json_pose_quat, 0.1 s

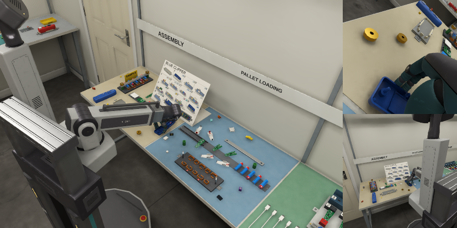R 496 -107 836, -1 0 -100, 9 100 0, 44, tips 15 17 122, 23 76 123, 7 76 122, -8 29 71, -17 30 62. Base. Camera -511 -937 2065, 61 45 -65, 59 -81 -1
{"arm": {"position": [0.496, -0.107, 0.836], "rotation": [0.004, -0.044, -0.999, -0.002], "gripper": 0.044, "thumb": [0.015, 0.017, 0.122], "index": [0.023, 0.076, 0.123], "middle": [0.007, 0.076, 0.122], "ring": [-0.008, 0.029, 0.071], "little": [-0.017, 0.030, 0.062]}, "base": [0.000, 0.000, 0.000]}

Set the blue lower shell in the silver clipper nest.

{"arm": {"position": [0.496, -0.107, 0.841], "gripper": 0.028, "thumb": [0.017, 0.040, 0.117], "index": [0.022, 0.064, 0.121], "middle": [0.006, 0.066, 0.120], "ring": [-0.008, 0.028, 0.068], "little": [-0.016, 0.031, 0.060]}}
